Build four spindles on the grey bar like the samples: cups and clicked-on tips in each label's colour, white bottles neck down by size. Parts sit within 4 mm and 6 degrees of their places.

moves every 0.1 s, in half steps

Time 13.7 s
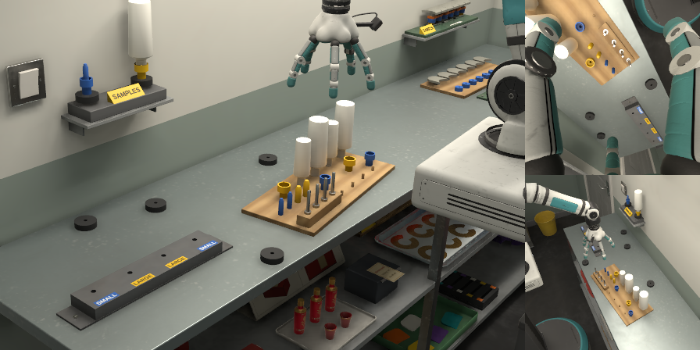C525 R541637664500600500441500419158t500410647i585472647m553573647r447573647l415472647e604527600

R503498500
B504503498
B514510493
B525518488
B534523484
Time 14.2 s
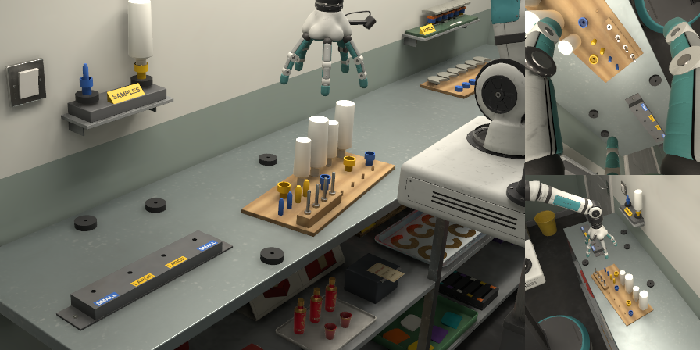C525 R535637667500600500439500421158t500410647i585472647m553573647r447573647l415472647e597527600

B536524483
B532521485
B521515490
B509506496
hold
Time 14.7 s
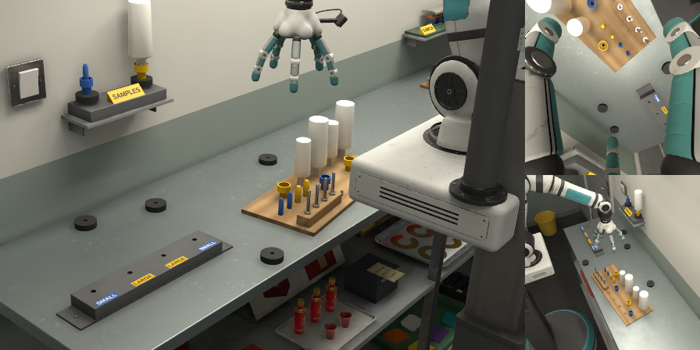C525 R523637671500600500436500423158t500410647i585472647m553573647r447573647l415472647e582526602

hold
hold
hold
hold
hold
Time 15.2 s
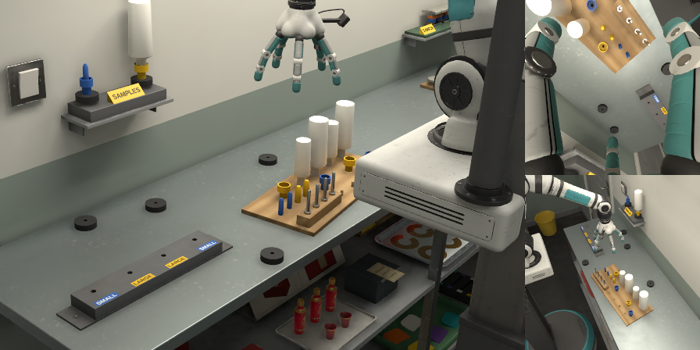C525 R523637671500600500436500423158t500410647i585472647m553573647r447573647l415472647e582527603

hold
hold
R510506500500508500500t500503500i497501500m498497500r502497500l503501500
R516514499500518500500t500507500i493502500m496494500r504494500l507502500
R522520501500528500500t500510500i491503500m494492500r506492500l509503500
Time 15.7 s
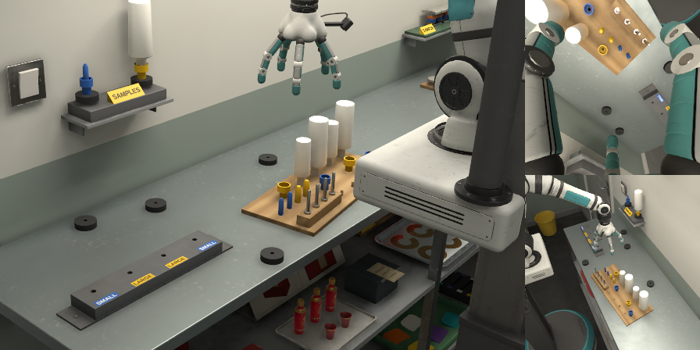C525 R525639671500600500429500430153t500415647i580474647m550568647r450568647l420474647e582527603

R524522501500534500500t500511500i490503500m494492500r506492500l510503500
R527524501500534500500t500509500i490503500m494492500r506492500l510503500
R528526499500536500500t500506500i490503500m494492500r506492500l510503500
R526526499500536500500t500505500i490504500m494491500r506491500l510504500
R526524499500536500500t500505500i490504500m494491500r506491500l510504500
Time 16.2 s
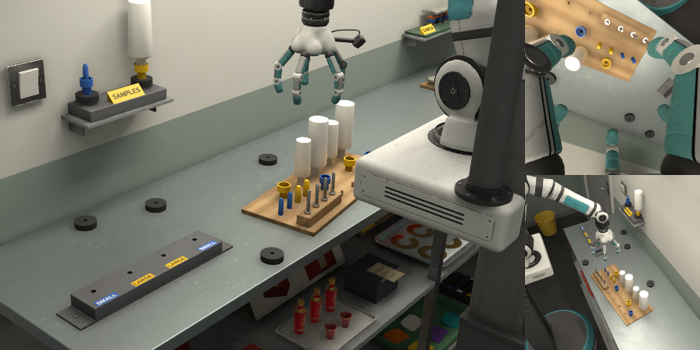C525 R532647671500600500409500458124t500428647i565479647m540556647r459556647l435479647e583527604

R523524500502536501500t500506500i490504500m494491500r506491500l510504500
R523524500500536500500t500507500i490503500m493491500r507491500l510503500
R522524501500536500500t500508500i489503500m493491500r507491500l511503500
R520524500500536500500t500509500i489503500m493491500r507491500l511503500
R520522500500536500500t500509500i489503500m493491500r507491500l511503500
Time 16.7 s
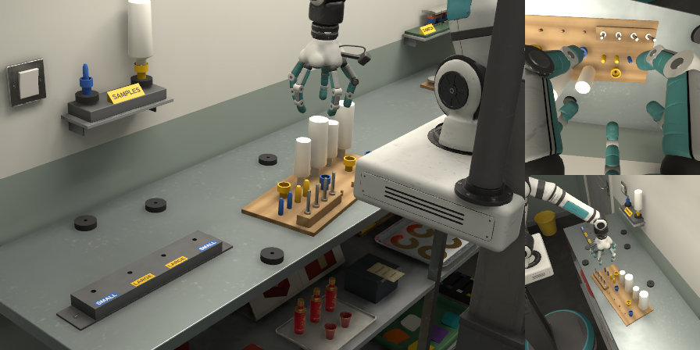C525 R537654672500600500400500492095t500439647i550484647m531543647r469543647l450484647e583527606

R520522500500536500500t500509500i489504500m493491500r507491500l511504500
R518524499500534500500t500509500i489504500m493490500r507490500l511504500
R518522499500534500500t500509500i488504500m493490500r507490500l512504500
R517520500502536501500t500510500i488504500m493490500r507490500l512504500
R518526499500534500500t500511500i488504500m493490500r507490500l512504500
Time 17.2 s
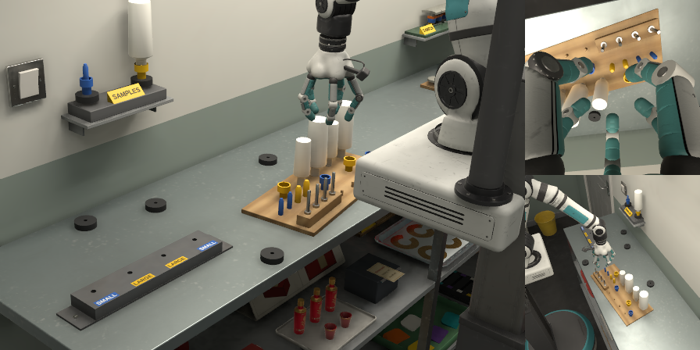C525 R542661672500600500404500526063t500454647i534489647m521529647r479529647l466489647e582528609

R528554499500520500500t500511499i488504499m493490499r507490499l512504499
R537580501t500511499i489504499m493490499r507490499l511504499
R530582500t500511500i494502500m496495500r504495500l506502500
R516566499500500500500t500512500i495501500m497496500r503496500l505501500
R506538499t500511500
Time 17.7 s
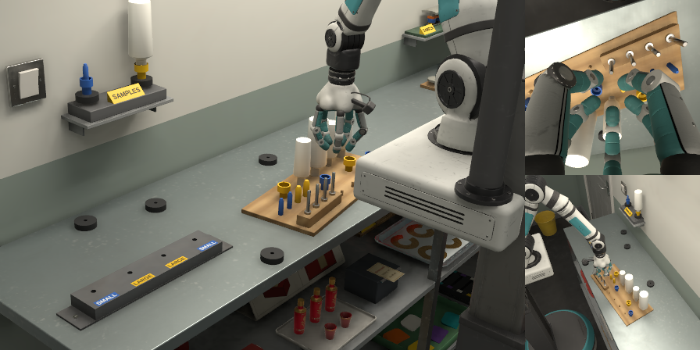C525 R548680672500600499405500532034t500471647i522493647m514519647r486519647l478493647e578533620

R503514500t500503498i493502497m496494497r504494497l507502497
Rt500513493i478507488m487481488r514481488l522507488
Rt500502500i501500500m500500501r500500501l499500500
Rt500500502i506498503m503505503r497505503l494498503
Rt500497504
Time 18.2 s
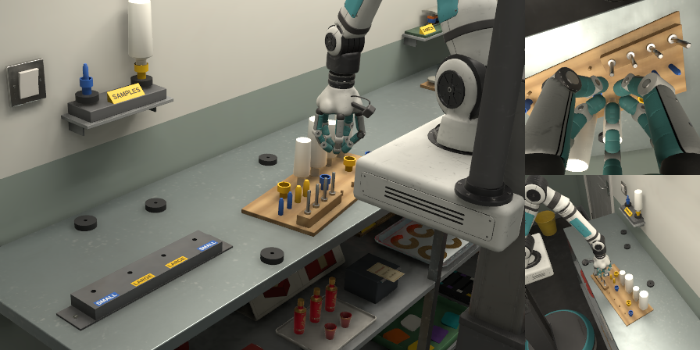C525 R548680672500600500405500532024t500477646i517494645m511515646r489515646l483494645e577534621

Rt500505498i493503497m496494496r504494496l507503497
Rt500516491i477508485m486480485r514480485l523508485
R504498498t500500501i502500501m502502501r498502501l498500501
R504496498
hold
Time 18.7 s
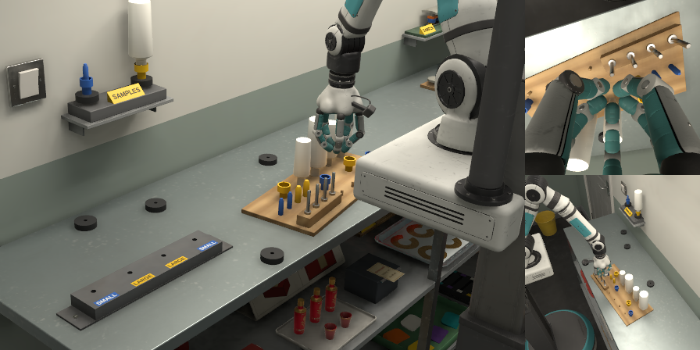C525 R548680672500600500405500532022t500480646i517495645m511514645r489514645l483495645e577534621

hold
hold
R503520500
R503542500
R503550500
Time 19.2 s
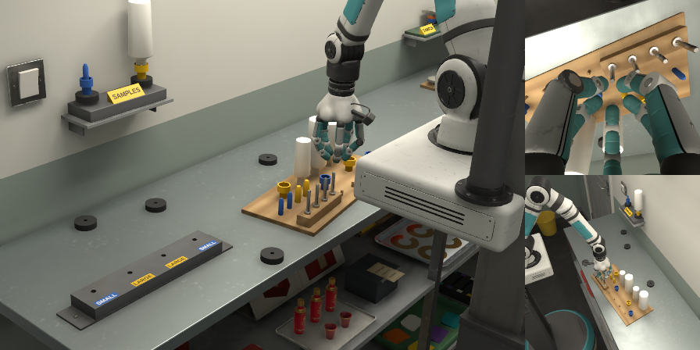C525 R548686672500600499405500532027t500479647i520494647m513517647r487517647l480494647e575536624

R503552500
R503554500
R503554500
R503550500
R503544500t500502500i498500500m499499500r501499500l502500500
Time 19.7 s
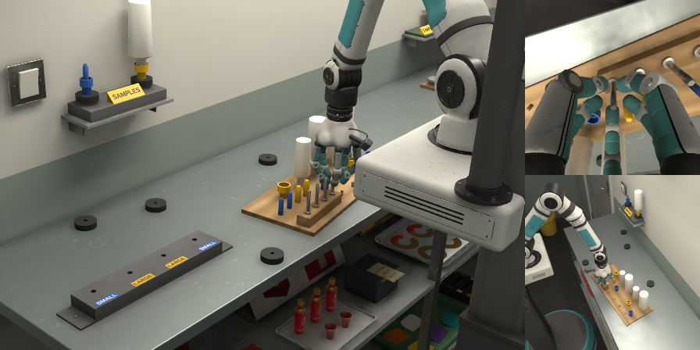C525 R548701672500600499405500532027t500479647i520494647m513517647r487517647l480494647e570545635

R501532498t500505500i495501500m497496500r503496500l505501500
R501518498t500505500
R501508498t500506500i495502500m497496500r503496500l505502500
Rt500505500i495502500m497496500r503496500l505502500
Rt500506500i495502500m497496500r503496500l505502500
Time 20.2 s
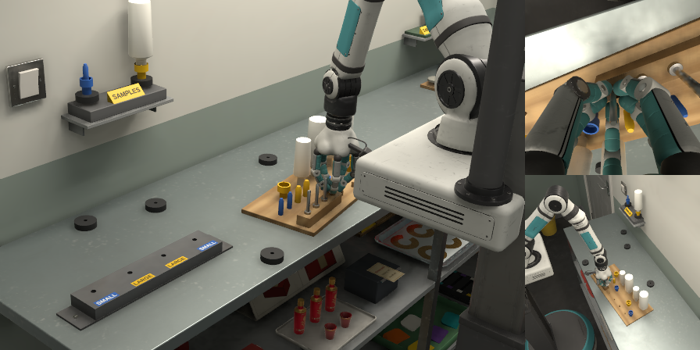C525 R548705672500600500405500532014t500486647i513496647m509512647r491512647l487496647e568548638

Rt500506500i495502500m497496500r503496500l505502500
Rt500506500i494502500m496496500r504495500l506502500
Rt500506499i494502499m496495499r504495499l506502499
Rt500507499i492502501m496494500r504494501l508502501
Rt500506496i490503497m496493495r505493495l510503497
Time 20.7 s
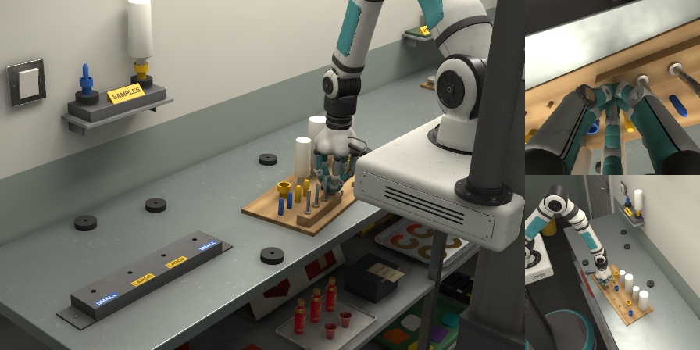C525 R548705672500600500405500532005t500491649i510497650m506509649r494509650l491497650e568548638

Rt500514491i481506486m489484487r512484486l519506486
Rt500521484i471509473m483476476r518476475l529509473
Rt500522484i469510471m481475475r519474474l530510471
Rt500521485i470510474m481476477r518475476l529509475
R503484500t500520486i471510476
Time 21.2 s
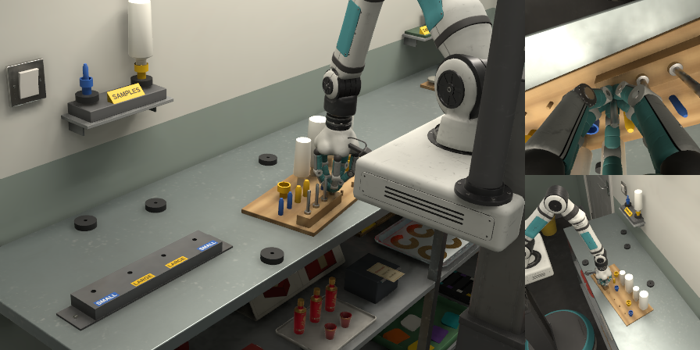C525 R548705672500600500405500532002t500493646i508497647m506508647r494508647l492498647e568548638

R503458500
R498432496
R492410491
R477406478
R459416461
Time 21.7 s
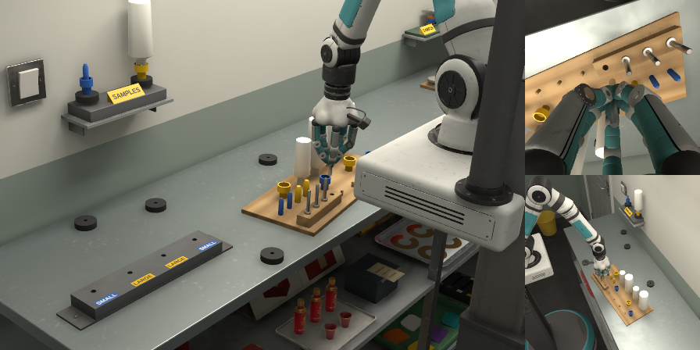C525 R545684669500600500405500532002t500493646i508498647m506508647r494508647l492498647e574537624

R441442445500504500500
R427468437500510500500
R422486431500512500500
R420498430499512502500
R420502430499510502500
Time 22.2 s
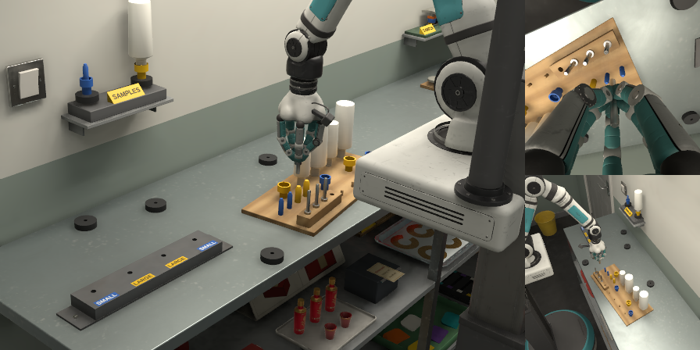C525 R523678650500600501409500541002t500493646i508498647m506508647r494508647l492498647e569532611

R420504430499508502500
R420504430499508502500i471510475m481477477r519476476l528510476
R420502430499508502500
R420502430499508502500
R420504430499508502500
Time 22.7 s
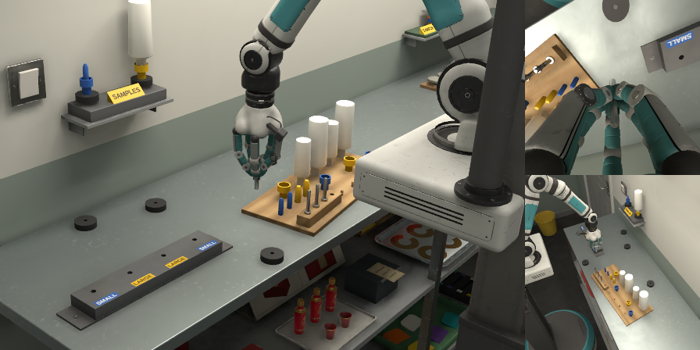C525 R501679631500600501412500547002t500493646i508498647m506508647r494508647l492498647e558535604

R420504430499508502500
R422502431499508502500
R422502431499508502500
R422502431499508502500
R420502430499508502500
